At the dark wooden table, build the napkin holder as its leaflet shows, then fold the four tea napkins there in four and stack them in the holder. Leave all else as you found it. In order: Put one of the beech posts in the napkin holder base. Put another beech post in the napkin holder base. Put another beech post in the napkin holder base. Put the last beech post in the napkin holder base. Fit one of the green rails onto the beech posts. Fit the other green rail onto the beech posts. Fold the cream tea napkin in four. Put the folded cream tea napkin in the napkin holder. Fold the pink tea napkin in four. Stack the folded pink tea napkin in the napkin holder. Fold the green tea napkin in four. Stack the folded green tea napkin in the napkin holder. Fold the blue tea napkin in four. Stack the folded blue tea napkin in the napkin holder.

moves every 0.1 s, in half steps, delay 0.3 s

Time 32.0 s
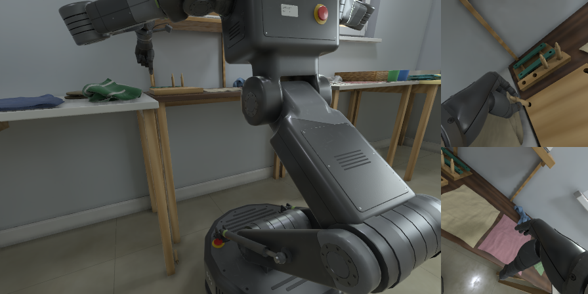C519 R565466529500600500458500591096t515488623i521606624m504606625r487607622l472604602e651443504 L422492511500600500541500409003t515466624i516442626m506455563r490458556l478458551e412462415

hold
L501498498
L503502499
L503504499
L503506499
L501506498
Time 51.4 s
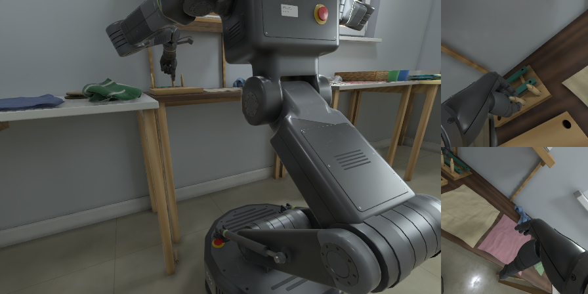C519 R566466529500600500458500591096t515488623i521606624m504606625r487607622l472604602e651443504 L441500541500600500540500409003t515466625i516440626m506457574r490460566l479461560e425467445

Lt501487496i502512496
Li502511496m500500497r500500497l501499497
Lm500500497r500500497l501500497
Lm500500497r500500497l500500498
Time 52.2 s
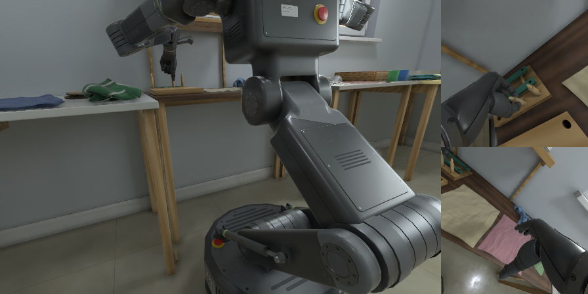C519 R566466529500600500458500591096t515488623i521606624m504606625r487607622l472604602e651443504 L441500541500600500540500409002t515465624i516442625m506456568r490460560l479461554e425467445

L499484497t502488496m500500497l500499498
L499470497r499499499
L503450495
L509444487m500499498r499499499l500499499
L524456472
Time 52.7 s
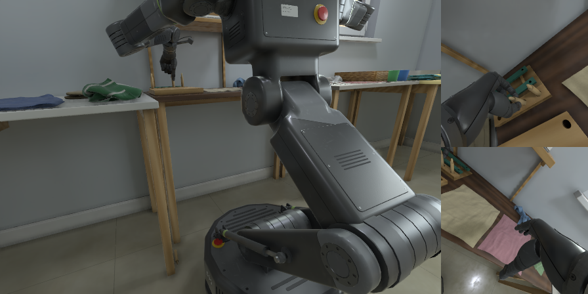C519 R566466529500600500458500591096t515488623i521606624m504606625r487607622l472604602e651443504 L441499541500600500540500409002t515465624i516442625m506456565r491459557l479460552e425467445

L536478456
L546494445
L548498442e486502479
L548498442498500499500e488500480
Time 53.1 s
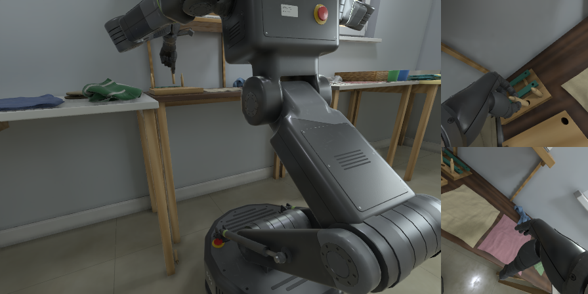C519 R566466529500600500458500591096t515488623i521606624m504606625r487607622l472604602e651443504 L443490539500600500540500409002t515465624i516441625m506455563r490458556l478458551e425463446

L547498443e491500484
L547498443
L547498443
L547498443
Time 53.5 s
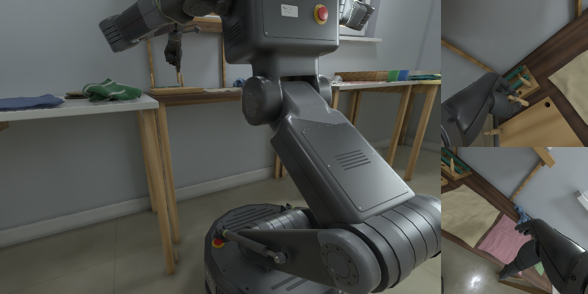C519 R566466529500600500458500591096t515488623i521606624m504606625r487607622l472604602e651443504 L452490529499600500540500409002t515465624i516441625m506455562r490458556l478458551e422464441

L549498444
L548498442
L547498443
L547498443
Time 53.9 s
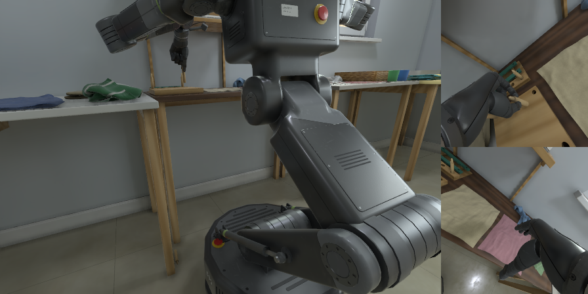C519 R566466529500600500458500591096t515488623i521606624m504606625r487607622l472604602e651442504 L461489519500600500540500409002t515465624i516441625m506455562r490458556l478458551e421465439

L547500443e503500506
L547500443e502492508
L545502447e498478508
L532512463e500484504
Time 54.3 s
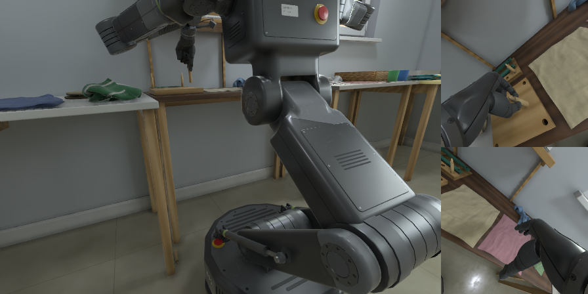C519 R566466529500600500458500591096t515488623i521606624m504606625r487607622l472604602e651442504 L470489508500600500541500409002t515465624i516441625m506455562r490458556l478458551e421466439

L516520479
L505518491
Lt503489497r500499500
hold
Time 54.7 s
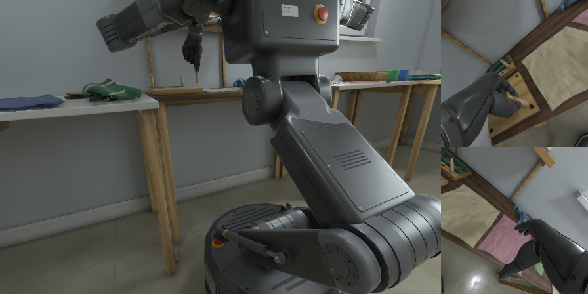C519 R566466529500600500458500591096t515488623i521606624m504606625r487607622l472604602e651443504 L478490499499600500540500409002t515465624i516441625m506455562r490458556l478458551e421464440

hold
hold
L499500497
L499504497
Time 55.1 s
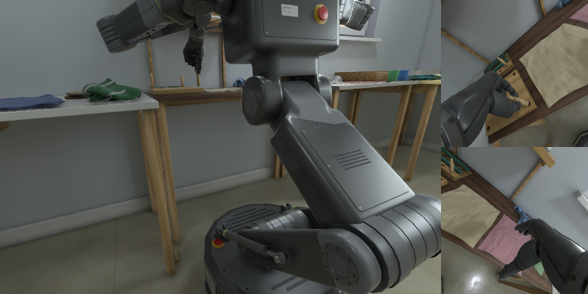C519 R566466529500600500458500591096t515488623i521606624m504606625r487607622l472604602e651443504 L479493498500600499540499409002t516465624i516442625m506455562r490457556l478458551e421465440

L501506498
L500506500
L500504500
L499504497
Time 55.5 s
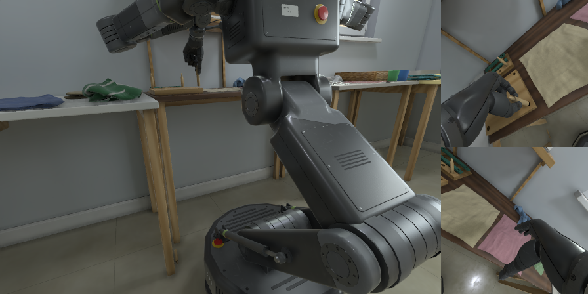C519 R566466529500600500458500591096t515488623i521606624m504606625r487607622l472604602e651443504 L479493498500600499540499409002t516465624i516442625m506455562r490457556l478458551e421465439

L499504497
L499504497
L499506497
L499506497
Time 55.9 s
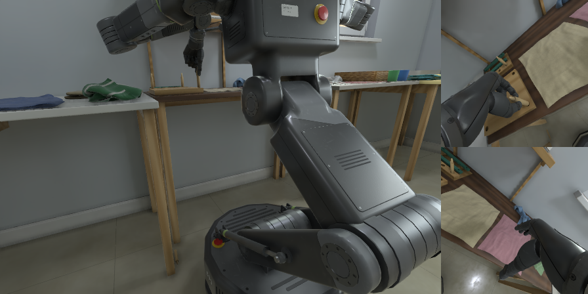C519 R566466529500600500458500591096t515488623i521606624m504606625r487607622l472604602e651443504 L479495498500600499540499409002t516465624i516442625m506455562r490457556l478458551e421466439

L499506497
L499508497
hold
L499498497500500500500
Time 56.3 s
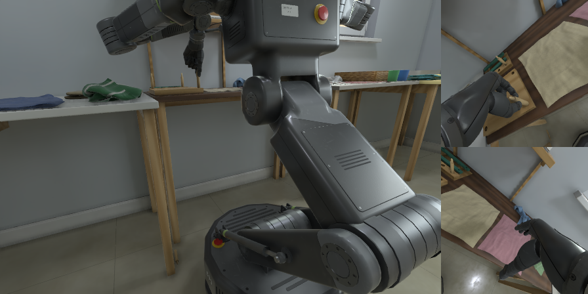C519 R566466529500600500458500591096t515488623i521606624m504606625r487607622l472604602e651442504 L479496498500600499540499409002t516465624i516442625m506455562r490457556l478458551e421467439

Lt500489497
hold
hold
hold
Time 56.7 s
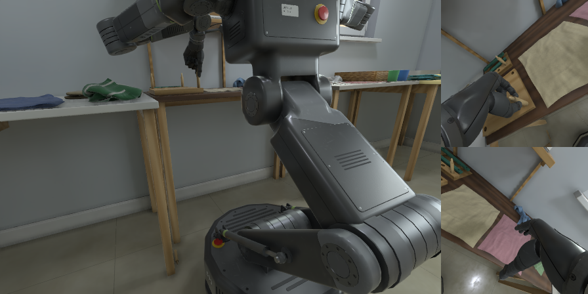C519 R566466529500600500458500591096t515488623i521606624m504606625r487607622l472604602e651443504 L479496498500600499540500409002t516465624i516442625m506455562r490457556l478458551e421467439

hold
Lt501486495i502512496m500500501
L499502497t502477491i504521491r500500501l501500501
L499504497t503467484i505531484
L499506497i506531484
L499508497r500500499
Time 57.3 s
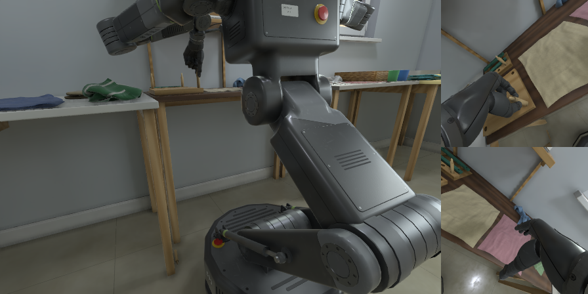C519 R566466529500600500458500591096t515488623i521606624m504606625r487607622l472604602e651443504 L479496498500600499540500409002t516465624i516442625m506455563r490457556l478458551e421467439

L499510497l500500499
L499512497
L500516496
L500518496
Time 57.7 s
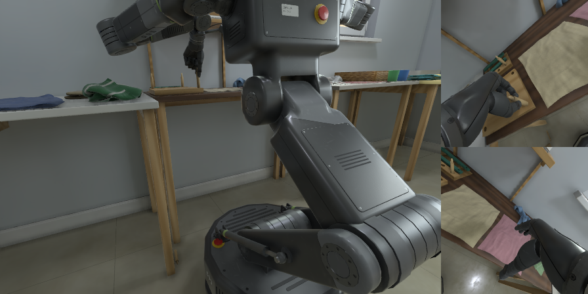C519 R566466529500600500458500591096t515488623i521606624m504606625r487607622l472604602e651442504 L479496499500600500540500409000t516463624i516442625m506455563r490457557l479458551e421467439

L500520496
L497520496
L497520496
L497520496
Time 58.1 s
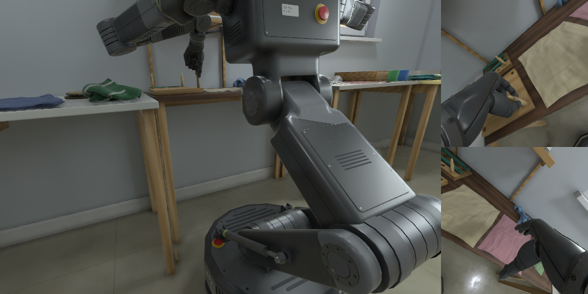C519 R566466529500600500458500591096t515488623i521606624m504606625r487607622l472604602e651442504 L479497499500600500540501409000t515463624i516442625m506455563r490457556l478458551e421467438

L498522495
L498522495
L498522495
L497520496
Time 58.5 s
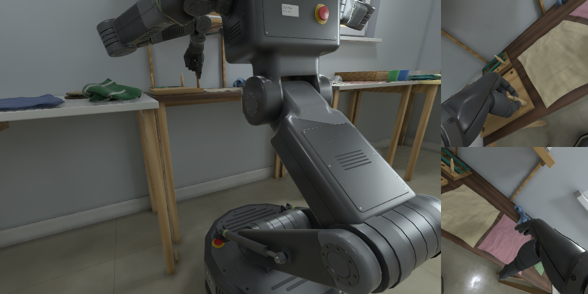C519 R566466529500600500458500591096t515488623i521606624m504606625r487607622l472604602e651443504 L479498499500600500540501409000t515463624i517442625m506455563r490457556l478458551e421468438

L498520495
L498520495
L498522495
L497522496t506470485i506532483m500500499
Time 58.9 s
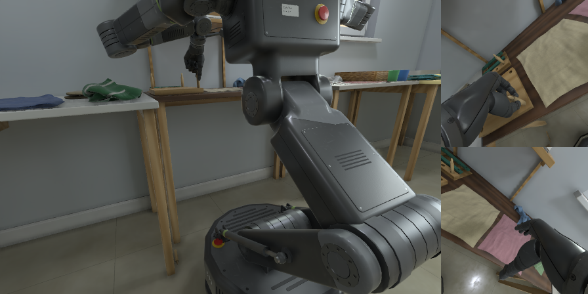C519 R566466529500600500458500591096t515488623i521606624m504606625r487607622l472604602e651443504 L479500499500600501540501409000t514463624i517442625m506455563r490457556l478458551e421469438

L497522496t505470485
L497524496
hold
L496524495
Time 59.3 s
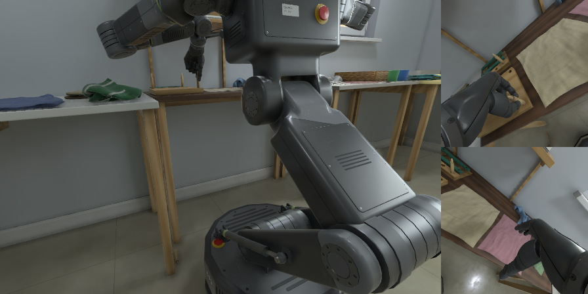C519 R566466529500600500458500591096t515488623i521606624m504606625r487607622l472604602e651442504 L479501499500600501540501408000t514463623i516442625m506455563r490457556l478458551e421470437

hold
L497522494
hold
hold
L496518495
